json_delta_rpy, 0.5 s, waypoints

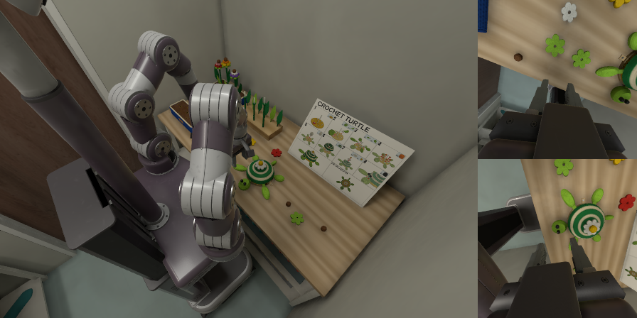R 305 31 197, 1 1 -100, 100 0 1, 50. L 299 250 122, 1 0 -100, 25 -97 0, 36. Base. Camera -7 -387 876, 36 49 -79, 77 -64 -4

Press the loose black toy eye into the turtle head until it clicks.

{"done": true}
